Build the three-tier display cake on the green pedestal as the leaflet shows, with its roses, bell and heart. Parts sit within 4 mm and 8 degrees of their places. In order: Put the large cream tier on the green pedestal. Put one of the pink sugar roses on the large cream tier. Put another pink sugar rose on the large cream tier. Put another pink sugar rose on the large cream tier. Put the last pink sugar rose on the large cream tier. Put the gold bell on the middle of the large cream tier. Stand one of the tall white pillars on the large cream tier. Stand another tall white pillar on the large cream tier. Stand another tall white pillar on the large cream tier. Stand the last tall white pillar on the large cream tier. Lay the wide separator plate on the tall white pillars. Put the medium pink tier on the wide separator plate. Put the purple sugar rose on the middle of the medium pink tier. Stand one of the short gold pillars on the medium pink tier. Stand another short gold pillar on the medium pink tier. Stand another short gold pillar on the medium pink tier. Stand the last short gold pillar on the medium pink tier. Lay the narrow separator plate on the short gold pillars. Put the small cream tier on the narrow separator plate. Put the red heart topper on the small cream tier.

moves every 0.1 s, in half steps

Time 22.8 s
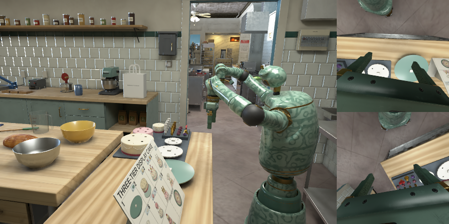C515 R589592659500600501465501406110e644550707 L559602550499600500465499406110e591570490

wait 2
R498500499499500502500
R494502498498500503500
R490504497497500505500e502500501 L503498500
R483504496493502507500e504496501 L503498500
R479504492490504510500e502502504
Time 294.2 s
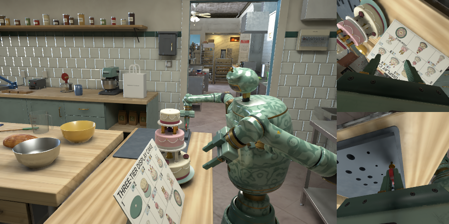C515 R534646673494592462599500484008e611590687 L534598441442570541491544411065e631591415

R494460474
R490460449
R485454428
R483450414
R482446411
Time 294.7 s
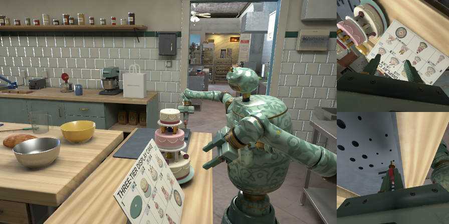C515 R531634656494592462599500484008e608590687 L534598441442570541491544411065e631591415

R482446411
R482446408
R482446408
R481444410
R482444411e431484490 Le502500501
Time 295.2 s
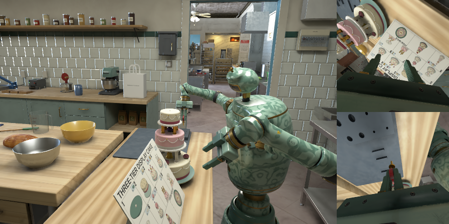C515 R526619631494592462599500484008e593590686 L534598441442570541491544411065e631591415

R483446410
R482446411
R482446408
R481444410
R481444410
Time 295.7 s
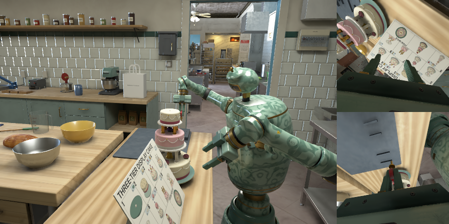C515 R521604607494593462599500484008e572582679 L534598441442570541491544411065e631591415

R482444411497502500500
R482444411
R482446411
R481446410
R481446410e452446434
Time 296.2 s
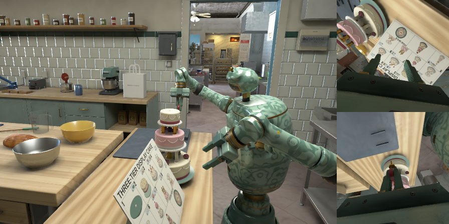C515 R516590582494592462599499483008e553570664 L534598441442570541491544411065e631591415

R482444411e458444428
R482444411e460454425
R482444411
R481444410
R481444410
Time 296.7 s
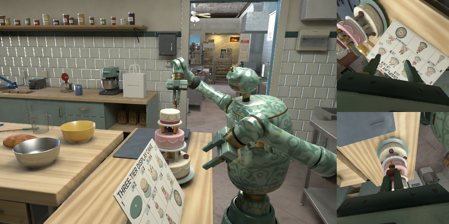C515 R511575558494593462598499483008e542556642 L534598441442570541491544411065e631591415

R482444411
R481444413
R480444412
R480446412498500503500
R480450412e502492384
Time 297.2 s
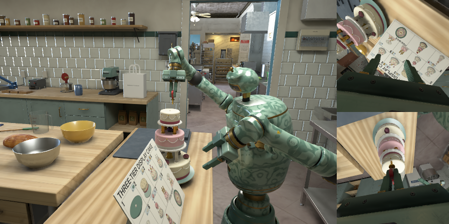C515 R506560533494592462599500483008e541546613 L534598441442570541491544411065e631591415

R483470421e497510390
R483496434e497520412
R487514459e494522454
R494522484
R498520499
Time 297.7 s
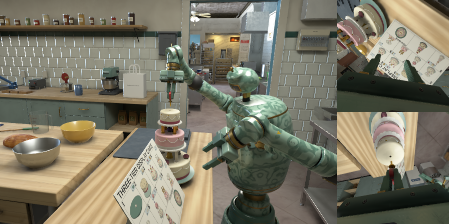C515 R504561520493592462598501482008e539549594 L534598441442570541491545411065e631591415

R498512503
R499506502
hold
hold
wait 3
R502502501
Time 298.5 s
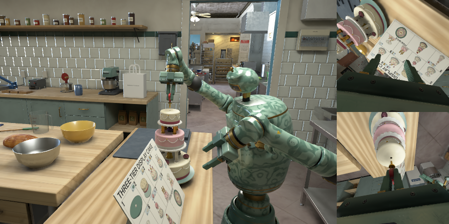C515 R503563521493592462598500483008e538551595 L534598441442570541491545411065e631591415

R502508501498500499500
R502512504
R502512504
R502512501
R502512501
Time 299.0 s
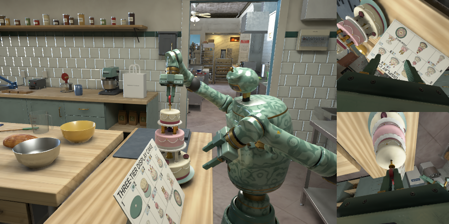C515 R504565521493592461598500483008e537553598 L534598441442570541491545411065e631591415

R502510501
R502508501
R500506500
R500502500
hold
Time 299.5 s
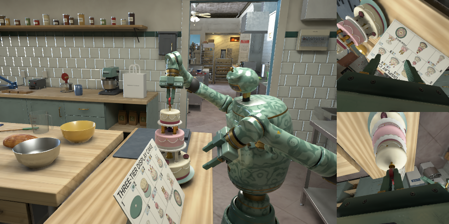C515 R504568521493592461598500483008e536554599 L534598441442570541491545411065e631591415

hold
R502506501
R502512501
R502514501
R502514501
R502512501
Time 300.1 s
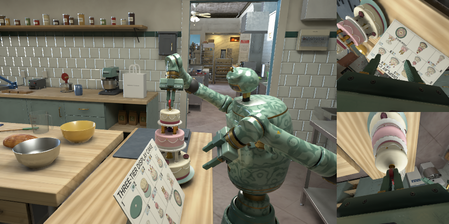C515 R504571521493592461598500483008e535556601 L534598441442570541491545411065e631591415

R500508500500502500514
hold
R502500501500500500500
hold
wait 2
R500484500
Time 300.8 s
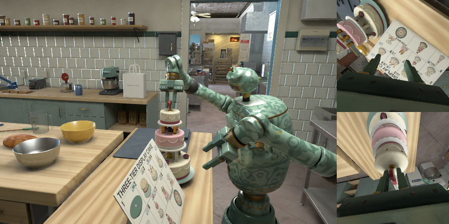C515 R504572521493592461598500482022e534557601 L534598441442570541491545411065e631591415

R502468501
R503456500
R500454503500500500507
R498470520
R494490543500500500513
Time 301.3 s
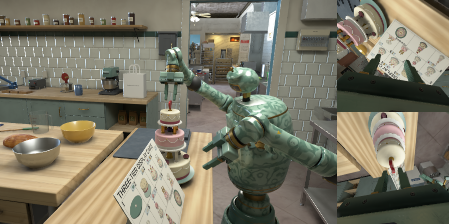C515 R504562523493592461598500482029e538551598 L535598441441570541491545411065e631591415

R488500568
R485502583500500500512
R485504590
R486504588500500500509
R489502578
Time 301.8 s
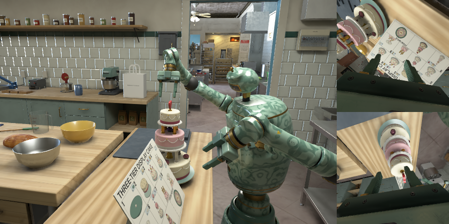C515 R499563544493592460598500482062e536554617 L534598441442570541490545411065e631591415

R490502566501500498503
R493502547
R495502531
R498500520
R499500512
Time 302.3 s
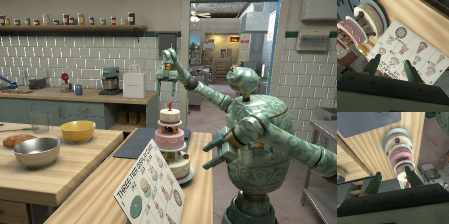C515 R497563556494592461598499482065e536556625 L534598441442570541491545411065e631591415

R500498507
hold
hold
hold
hold
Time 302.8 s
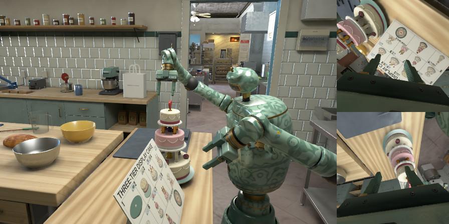C515 R497563557494592461598499482065e536556626 L534598441442570541491545411065e631591415

hold
hold
hold
hold
hold
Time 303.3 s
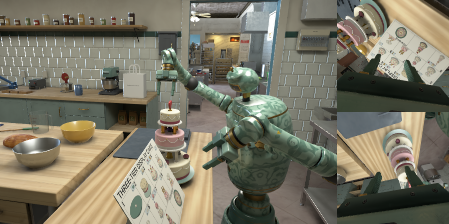C515 R497563557494592461598499482065e536556626 L534598441442570541491545411065e631591415

done
